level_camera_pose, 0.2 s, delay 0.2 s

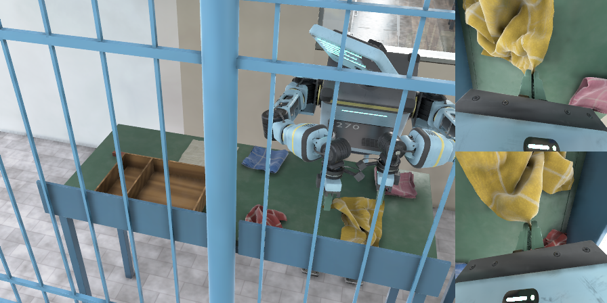R 329 1055 1190, -3 99 -10, -6 -10 -99, 4. L 509 1057 1219, -3 99 -10, 27 10 96, 2. Base. Camera 1170, 0 58 82, 100 0 0
R582764548497599490494490401004 L627764555497599490527510596002 B500500500

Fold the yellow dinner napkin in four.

R581750558494598479487479403006 L632750557493598479526522594000
